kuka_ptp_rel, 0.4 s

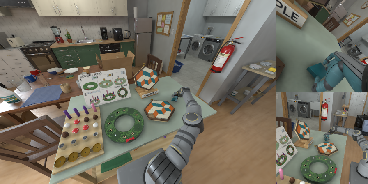R joints 74 78 66 46 -62 45 -5, 504 -471 810, 0 0 -100, 87 -49 0, 27, tips 13 12 91, 13 67 92, 6 37 62. Torso joints 466. Base. Camera 19 125 1450, 72 -29 -63, -38 -93 0

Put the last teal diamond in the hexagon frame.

GRIP(21.8)
SET_thumb({thumb_x -0.1, thumb_y 1.0, thumb_z -0.5})
SET_index({index_x 0.1, index_y -4.1, index_z -1.4})
